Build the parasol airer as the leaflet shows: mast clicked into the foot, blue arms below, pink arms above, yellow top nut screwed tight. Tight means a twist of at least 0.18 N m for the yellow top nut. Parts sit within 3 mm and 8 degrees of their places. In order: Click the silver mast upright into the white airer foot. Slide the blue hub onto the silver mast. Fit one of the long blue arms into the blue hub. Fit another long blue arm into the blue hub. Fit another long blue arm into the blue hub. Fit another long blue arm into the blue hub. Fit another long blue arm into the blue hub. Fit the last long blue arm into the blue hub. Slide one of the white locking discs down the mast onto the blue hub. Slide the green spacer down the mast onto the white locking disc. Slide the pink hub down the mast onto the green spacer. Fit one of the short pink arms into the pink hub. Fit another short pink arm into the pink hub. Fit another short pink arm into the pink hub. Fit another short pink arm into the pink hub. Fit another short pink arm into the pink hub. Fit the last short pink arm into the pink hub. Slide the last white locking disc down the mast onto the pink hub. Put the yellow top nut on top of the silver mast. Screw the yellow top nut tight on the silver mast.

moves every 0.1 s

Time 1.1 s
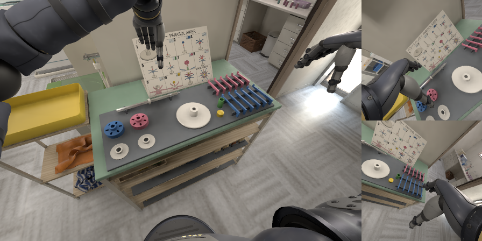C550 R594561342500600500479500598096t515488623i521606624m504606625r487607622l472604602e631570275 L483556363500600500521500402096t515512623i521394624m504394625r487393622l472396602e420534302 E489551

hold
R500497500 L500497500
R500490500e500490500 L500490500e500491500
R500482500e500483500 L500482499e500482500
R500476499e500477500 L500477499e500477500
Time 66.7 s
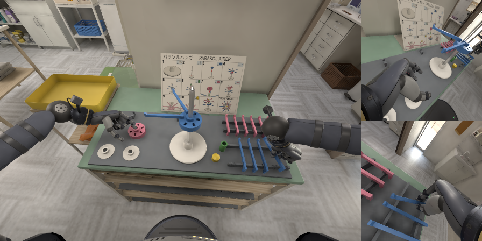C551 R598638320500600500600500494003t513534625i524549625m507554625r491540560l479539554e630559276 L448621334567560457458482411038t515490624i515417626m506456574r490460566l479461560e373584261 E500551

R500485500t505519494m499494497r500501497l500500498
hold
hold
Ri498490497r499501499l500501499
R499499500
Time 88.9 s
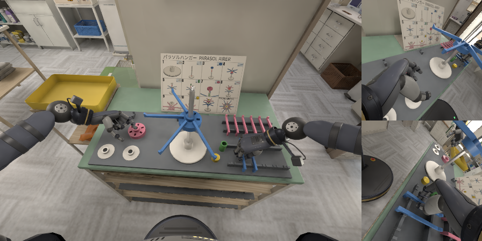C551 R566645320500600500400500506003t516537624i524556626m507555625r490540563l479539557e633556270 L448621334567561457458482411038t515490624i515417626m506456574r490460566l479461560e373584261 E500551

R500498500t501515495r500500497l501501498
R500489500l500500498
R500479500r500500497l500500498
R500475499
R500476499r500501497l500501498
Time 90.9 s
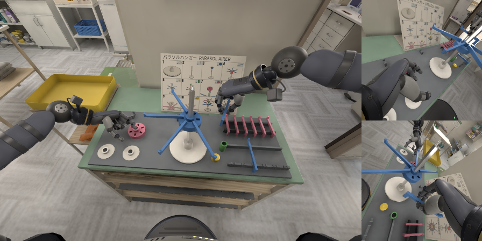C551 R540597341500600500407500536003t515537625i524556625m506555625r490542556l478542551e623536285 L448621334567561457458483411038t515490624i515417626m506456574r490460566l479461560e373583261 E500551

R456476528500514501500e465473532
R455491525501514501500
R465503516503511501500
R478508507504506501500
R491507501
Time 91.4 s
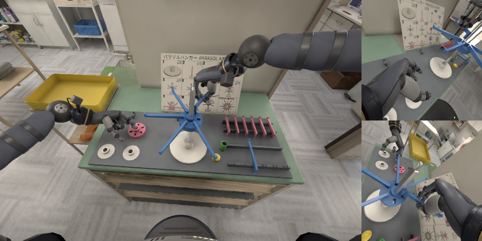C551 R519592352500600503417498555003t515537625i524556625m506555625r490542556l478542551e608525298 L448621334567560457458482411038t515490624i515417626m506456574r490460566l479461560e373583261 E500551

R499503499501501501500
hold
hold
R500503501500500499500
R500505501500500498500
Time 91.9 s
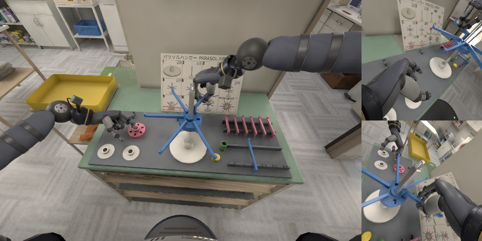C551 R519593352500600503417498556003t515537625i524556625m506555625r490542556l478542551e607526298 L448621334567560457458483411038t515490624i515417626m506456574r490460566l479461560e373583261 E500551

R500505501
R500503500
R500503500
R500504500
R500505500
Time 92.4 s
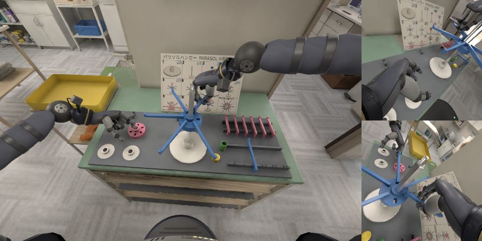C551 R519596352501600503417499556003t515537625i524556625m506555625r490542556l478542551e606526299 L448621334567560457458483411038t515490624i515417626m506456574r490460566l479461560e373583261 E500551

R500506500
hold
hold
hold
R500501499503500498500
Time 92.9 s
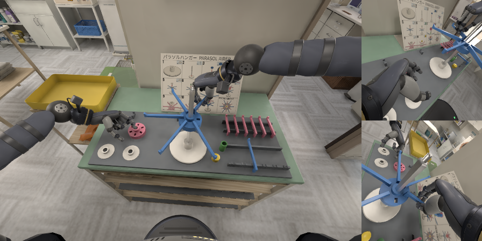C551 R519597352501600504417499556003t515537625i524555625m506555626r490542556l478542551e606527300 L448621334567560457458482411038t515490624i515417626m506456574r490460566l479461560e373583261 E500551

R499502498505499497500
R499504499e495494501
R499506500501500499500e497497501
R500506500
R501507500499500500500
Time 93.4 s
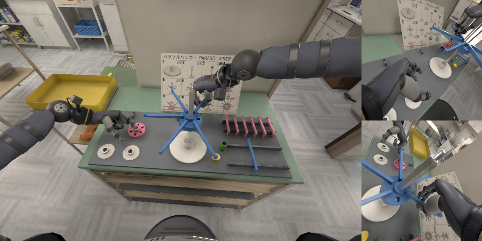C551 R519600352504600508416499555003t515537625i524555625m506555625r490542556l478542551e605525300 L448621334567560457458482411038t515490624i515417626m506456574r490460566l479461560e373583261 E500551

hold
hold
R500500500
hold
Rt502512496i499495498m500494497r500501500
R500500500t501504499i500498499m500498499
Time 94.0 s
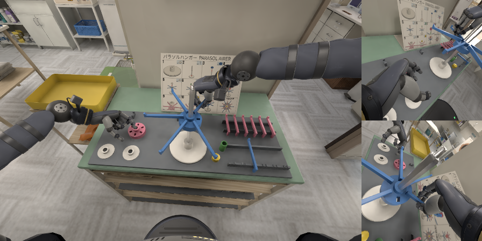C551 R519600352503600507416499555003t515537625i524555625m506555626r490542556l478542551e605526300 L448621334567561457458483411038t515490624i515417626m506456574r490460566l479461560e373583261 E500551

R500499500t500499500i500501500m500501500r500499500
Rt500498500i500502500m500502500r500499500
R500498500t500497500i500503500m500503500
Rt500496500i500504500m500504500
R500496500t500489499i500512500m500512499r500500503l500498504
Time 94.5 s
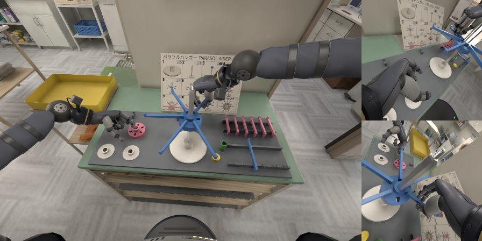C551 R519600352503600507416499555010t515533625i524559625m507559626r490542556l478542551e605526300 L448621334567560457458482411038t515490624i515417626m506456574r490460566l479461560e373583261 E500551

R501487499i500510500r500499504l500499503
R505477497499499501500t500493500m500508500r500499508l501498506
R519475491496495502500l500500503
R535480483493490503500l500500503
R546499477495488502500r500500502l500500502e538520469
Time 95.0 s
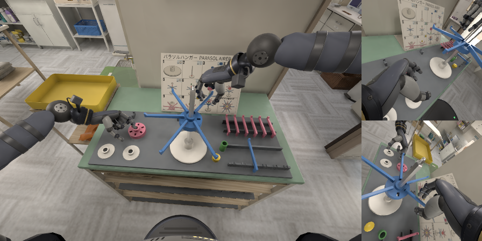C551 R527590348501600502413500549030t515524625i524569625m507569625r490541564l478540557e614527293 L448621334567560457458483411038t515490624i515417626m506456574r490460566l479461560e373583261 E500551

R549520474498487501500e536525467
R546534473499487500500e532530468
R543539474499488499500r500500501l500500501e527530469
R541541474499489499500e522526469
R541543475499490500500l500499501e519523468
